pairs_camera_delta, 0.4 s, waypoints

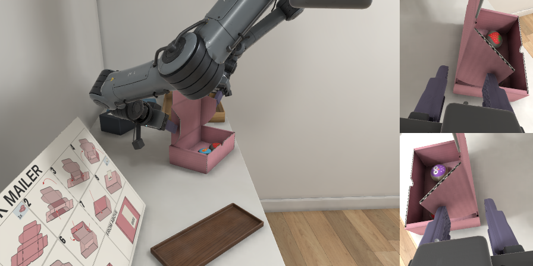R 30 -113 1242, -40 81 -43, -87 -19 45, 46. L -108 -19 1022, 41 25 88, 87 19 -46, 46. Base. Camera 535, 1 -92 -39

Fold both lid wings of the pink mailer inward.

R: position x=-16 y=+11 z=-27 rotation rx=-0.1 ry=+0.1 rz=+0.1 grip=-1 | L: position x=+19 y=-11 z=+25 rotation rx=+0.1 ry=-0.1 rz=-0.1 grip=-1 | base forward=+0 left=+0 turn_left=+0.0
